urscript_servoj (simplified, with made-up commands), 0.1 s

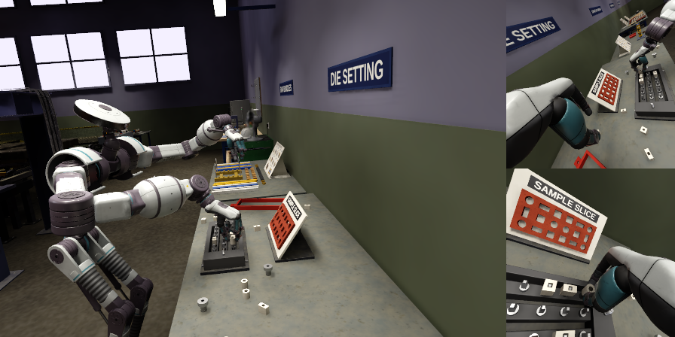R joints 114 56 -93 116 47 -72 76, 744 -216 952, 5 0 -100, 99 -12 5, 6, tips 22 41 153, 23 78 154, 9 55 78. L joints 97 70 -46 113 93 -67 0, 686 296 1186, 15 -13 -98, -74 64 -20, 22, tips 22 -28 154, 22 -88 155, 9 -55 93. Torso joints 431. Base. Camera 1060 -1370 1497, -17 96 -22, 98 16 -8
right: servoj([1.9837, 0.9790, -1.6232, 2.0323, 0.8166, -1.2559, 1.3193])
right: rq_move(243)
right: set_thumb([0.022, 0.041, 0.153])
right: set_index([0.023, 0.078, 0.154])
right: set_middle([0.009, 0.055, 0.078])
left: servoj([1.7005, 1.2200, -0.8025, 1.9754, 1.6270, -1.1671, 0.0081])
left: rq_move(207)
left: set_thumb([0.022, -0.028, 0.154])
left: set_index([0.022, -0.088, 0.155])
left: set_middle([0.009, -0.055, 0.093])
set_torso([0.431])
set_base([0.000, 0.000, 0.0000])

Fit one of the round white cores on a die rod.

right: servoj([1.9677, 0.9774, -1.6258, 2.0290, 0.7997, -1.2475, 1.3257])
right: rq_move(255)
right: set_thumb([0.024, 0.053, 0.150])
right: set_index([0.025, 0.066, 0.151])
right: set_middle([0.009, 0.056, 0.078])
left: rq_move(208)
